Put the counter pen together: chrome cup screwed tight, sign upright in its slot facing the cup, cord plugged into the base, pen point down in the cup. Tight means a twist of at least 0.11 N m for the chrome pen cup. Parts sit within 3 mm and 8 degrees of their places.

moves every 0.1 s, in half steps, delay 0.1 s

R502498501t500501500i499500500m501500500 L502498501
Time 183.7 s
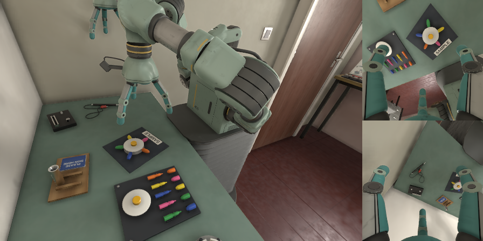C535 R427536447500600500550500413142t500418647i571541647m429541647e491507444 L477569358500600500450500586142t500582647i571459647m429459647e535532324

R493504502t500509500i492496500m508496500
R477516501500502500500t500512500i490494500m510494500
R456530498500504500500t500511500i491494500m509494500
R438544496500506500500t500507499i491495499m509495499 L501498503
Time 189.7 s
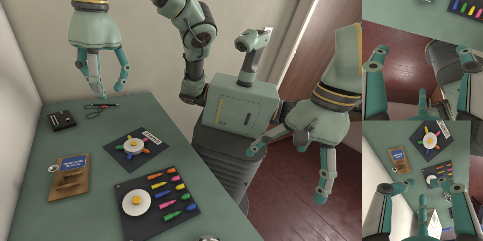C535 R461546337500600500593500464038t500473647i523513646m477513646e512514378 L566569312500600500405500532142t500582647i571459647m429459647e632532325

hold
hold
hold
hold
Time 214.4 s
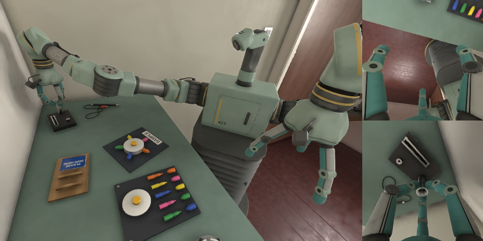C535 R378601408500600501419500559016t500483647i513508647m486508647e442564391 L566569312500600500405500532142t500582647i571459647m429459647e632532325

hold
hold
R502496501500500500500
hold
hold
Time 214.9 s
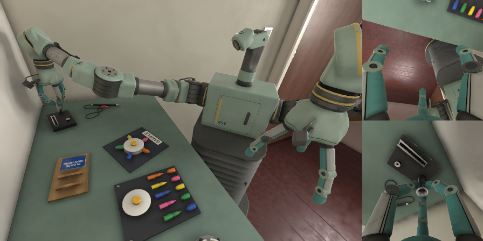C535 R378601408500600501422499562016t500483647i513508647m486508647e442565391 L566569312500600500405500532142t500582647i571459647m429459647e632532325

hold
Rt500508496i489494494m510494494
R504496501500492500500t500503499i496498498m504498498
R504496501500454500500t500499500i501500500m499500500
R504496501500410500500t500498500i502501500m498501500
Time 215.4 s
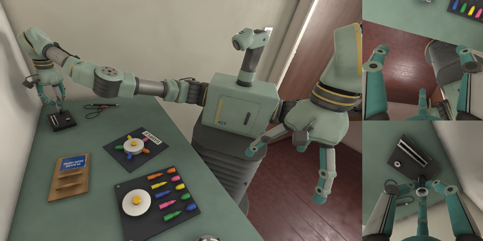C535 R378601408500600501418500558018t500482647i514509647m485508647e442565391 L566569312500600500405500532142t500582647i571459647m429459647e632532325

R502496501500374500500t500497500i503501500m498502500e515456501
R502496501500356500500t500496500i503502500m497502500
R503494499500352500500t500496500i505502500m496503500
R504494499500350500500t500498500m497502500
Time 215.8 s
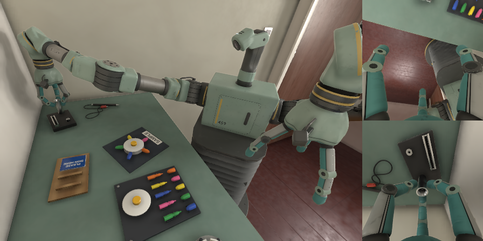C535 R378601408500600500401500489027t500478647i518510647m482511647e444557391 L566569312500600500405500532142t500582647i571459647m429459647e632532325

R504496499500350500500i502501500
R504496501499348502500
R504496501499348502500e510454520
R504496501499350502500
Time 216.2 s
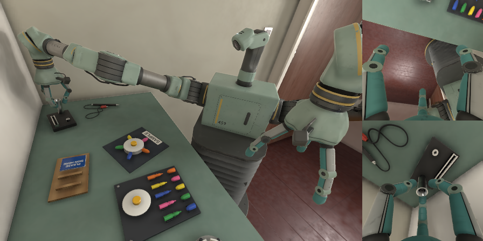C535 R378601408500600500441499419030t500477647i520511647m480512647e446550393 L566569312500600500405500532142t500582647i571459647m429459647e632532325

R504496499500350500500
R504496499500350500500
R504496501500350500500
R504496501500350500500e504466537
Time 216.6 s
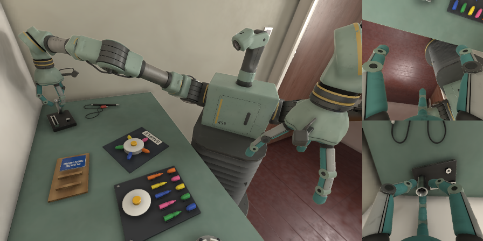C535 R378601407500600499519499402030t500477647i520511647m480512647e448543398 L566569312500600500405500532142t500582647i571459647m429459647e632532325

R503496503499350502500
R504496501499348502500
R503496503499348502500
R504496501500350500500t500505500i496498500m504497500
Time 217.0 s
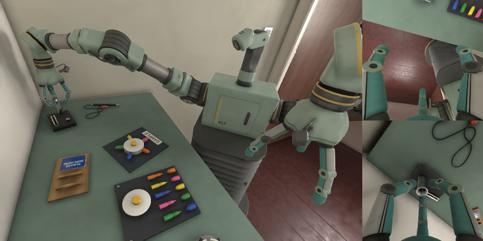C535 R378601408500600499586499448030t500477647i520511647m480512647e448538404 L566569312500600500405500532142t500582647i571459647m429459647e632532325

R504496501500350500500t500506500i495497500m505497500e496484545
R503496503500358500500t500506500i495497500m505497500
R503496503499396502500i495497500m505497500
R504496501499440502500t500500499i495497499m505497499
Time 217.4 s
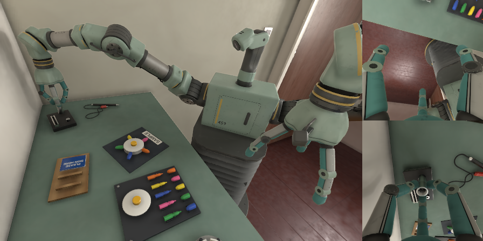C535 R378601408501600500596499527019t500482648i514509647m485509648e448535411 L566569312500600500405500532142t500582647i571459647m429459647e632532325

Rt500504498i497498498m504498498
Rt500509496i492495495m508495495
Rt500513495i487493493m512493493
Rt500513494i486492492m513492492
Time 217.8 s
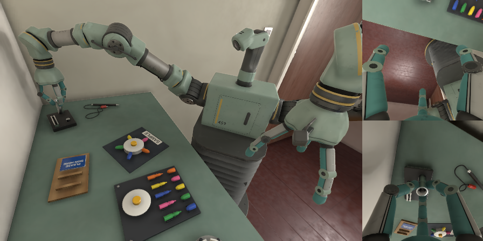C535 R378601408500600500594500533016t500483647i514508647m487508646e448534412 L566569312500600500405500532142t500582647i571459647m429459647e632532325

R504496501
R504496501500502500500
R504496501500526500500t500512495
R504496501500568500500
R504496501500608500500
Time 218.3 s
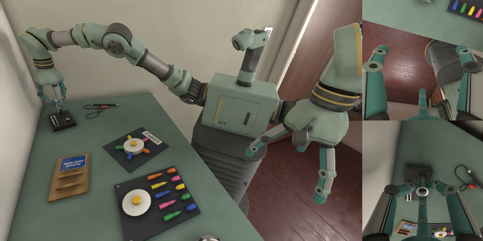C535 R378601408500600500596500527016t500483647i514508646m487508646e448535411 L566569312500600500405500532142t500582647i571459647m429459647e632532325

R504496499500634500500e498522461
R503496499500644500500
R503496499500646500500
R502496501500646500500
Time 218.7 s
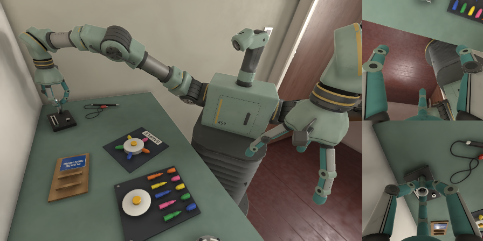C535 R378601408500600500591500458016t500483647i514507646m487508646e448538405 L566569312500600500405500532142t500582647i571459647m429459647e632532325

R502496501500646500500
R502496501500648500500e494536462
R502496501500648500500
R502496501500648500500
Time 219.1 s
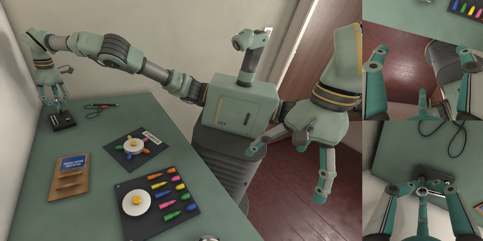C535 R378601408500600500532500405016t500483647i514507646m487508646e448543398 L566569312500600500405500532142t500582647i571459647m429459647e632532325

R502496501500646500500
R502496501500646500500i486493492m511491493
R502496501500646500500e492546478
R504496501499648502500
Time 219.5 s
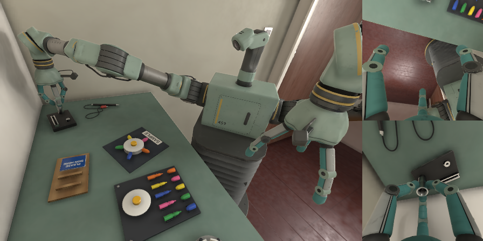C535 R378601408500600500445500416016t500483647i514508646m487508646e446550393 L566569312500600500405500532142t500582647i571459647m429459647e632532325

R504496501499648502500
R502496501500648500500
R501496503500646500500
R501496503500646500500e484546499
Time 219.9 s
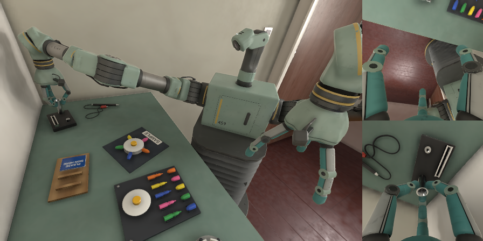C535 R378601408500600501404500473016t500483647i513508646m486508646e444557391 L566569312500600500405500532142t500582647i571459647m429459647e632532325

R503496503499648502500
R503496503499628502500
R504496501499596502500
R504496501500556500500
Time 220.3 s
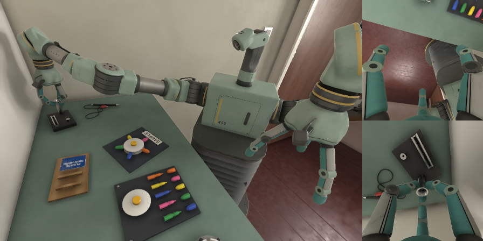C535 R378601408500600501412499547016t500483647i513508646m486508646e442564391 L566569312500600500405500532142t500582647i571459647m429459647e632532325

R504496501500528500500
hold
hold
hold
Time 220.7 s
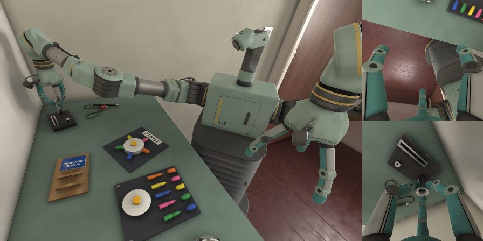C535 R378601408500600501422499562016t500484647i513508646m486508646e442565391 L566569312500600500405500532142t500582647i571459647m429459647e632532325

R502496501500498500500t500509496i490493495m510493495
R502496501500490500500t500503499i497498499m503498499
R502496501500452500500t500499500i501500500m499500500
R502496501500410500500t500498500i502501500m498501500
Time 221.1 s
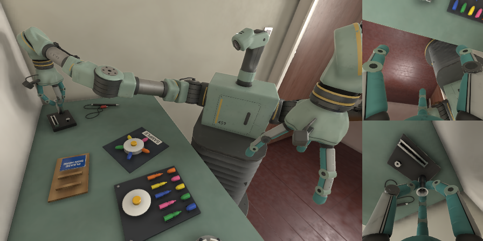C535 R378601408500600501418500558018t500482647i514509647m485508647e442564391 L566569312500600500405500532142t500582647i571459647m429459647e632532325

R502496501500374500500t500497499i503501499m498502499
R504496501498358499500t500496500i504502500m497502500e516454503
R504496501500352500500t500496500i504502500m497502500
R504496499500350500500
